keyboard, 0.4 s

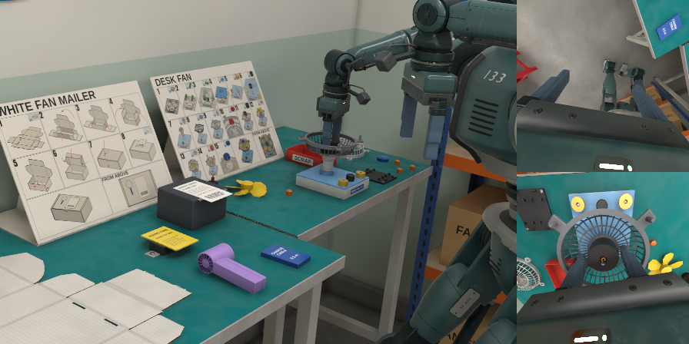R 236 553 1892, 1 100 1, -44 1 -90, 58. L 291 335 1185, 0 100 0, -13 0 99, 110. Base. Camera 679, 3 33 94, 100 -8 0

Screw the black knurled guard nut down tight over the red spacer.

R> d1 q39 x40
